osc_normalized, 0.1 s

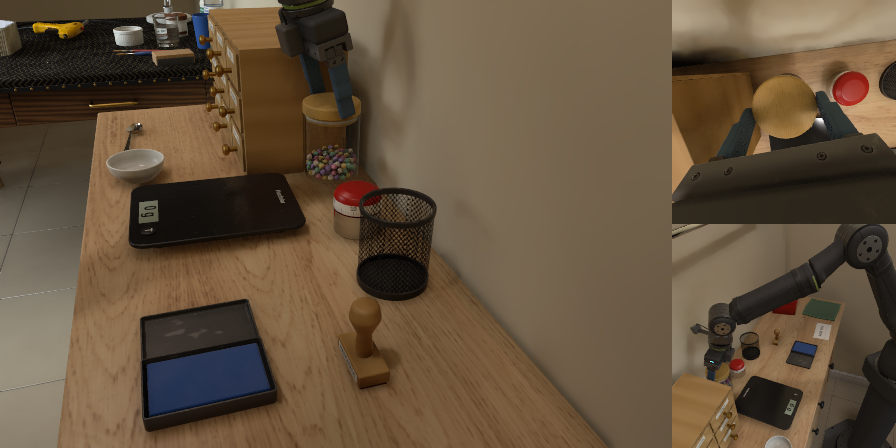R 669 -205 143, 21 -16 -97, -60 -80 0, 79. Camera -2 -553 376, 78 39 -49, 46 -89 2

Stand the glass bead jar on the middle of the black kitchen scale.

[-0.051, 0.033, 0.005, 0.000, 0.000, 0.011, -0.39]
